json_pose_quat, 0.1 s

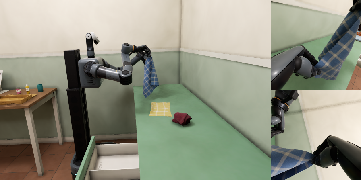R 566 -14 1214, 77 -22 -60, 58 62 52, 0, tips 16 40 124, 24 51 125, 6 47 125, -14 43 56. L 567 115 1033, -35 -59 -72, -89 45 6, 0, tips 17 -38 124, 24 -53 126, 6 -50 125, -14 -43 56. Base. Camera 366 -1622 1338, 4 96 -26, 100 -5 -4
{"right": {"position": [0.566, -0.014, 1.214], "rotation": [0.439, 0.424, 0.786, 0.096], "gripper": 0.000, "thumb": [0.016, 0.040, 0.124], "index": [0.024, 0.051, 0.125], "middle": [0.006, 0.047, 0.125], "ring": [-0.014, 0.043, 0.056]}, "left": {"position": [0.567, 0.115, 1.033], "rotation": [0.330, 0.494, -0.786, 0.170], "gripper": 0.000, "thumb": [0.017, -0.038, 0.124], "index": [0.024, -0.053, 0.126], "middle": [0.006, -0.050, 0.125], "ring": [-0.014, -0.043, 0.056]}, "base": [0.000, 0.000, 0.000]}

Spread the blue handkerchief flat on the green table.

{"right": {"position": [0.554, -0.020, 1.207], "rotation": [0.372, 0.456, 0.804, 0.084], "thumb": [0.020, 0.064, 0.115], "index": [0.023, 0.038, 0.120], "middle": [0.006, 0.037, 0.119], "ring": [-0.013, 0.043, 0.056]}, "left": {"position": [0.555, 0.135, 1.046], "rotation": [0.280, 0.522, -0.793, 0.141], "thumb": [0.020, -0.062, 0.115], "index": [0.023, -0.037, 0.119], "middle": [0.006, -0.040, 0.120], "ring": [-0.013, -0.042, 0.056]}}
